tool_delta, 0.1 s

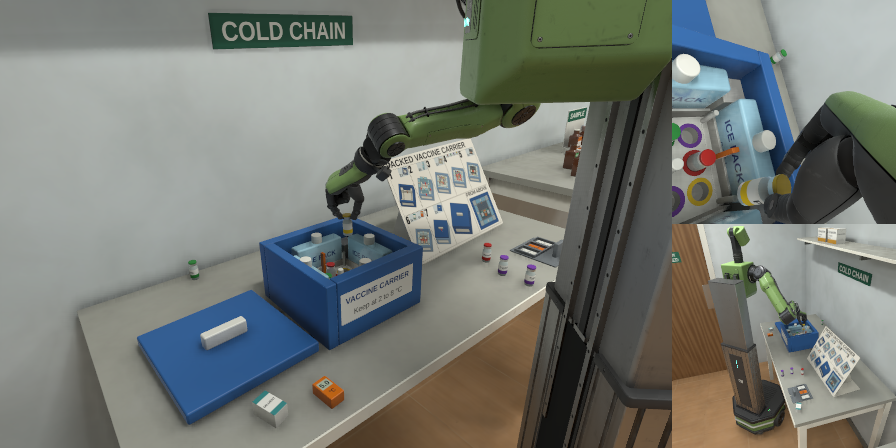R 13 352 894, 10 95 30, -97 3 22, 7, tips 15 31 124, 15 62 125, 6 45 62, -11 44 55. Base. Camera 548, -1 39 92, 100 4 0

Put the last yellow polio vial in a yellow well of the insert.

R515507518494498487493t501511497i502491497m500500500r500500500 B500500500
